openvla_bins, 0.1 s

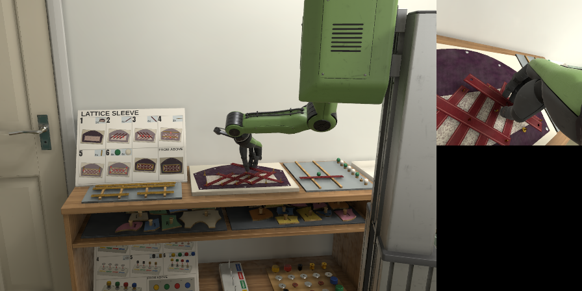R 119 79 1473, 5 95 32, 60 -28 75, 15, tips 14 31 125, 23 62 125, 6 61 126, -10 41 62. Base. Camera 548, 0 -96 -27

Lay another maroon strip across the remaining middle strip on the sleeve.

128 130 128 127 128 129 1 128 128 128 128 128 128 128 128 128 128 128 128 128 128 128
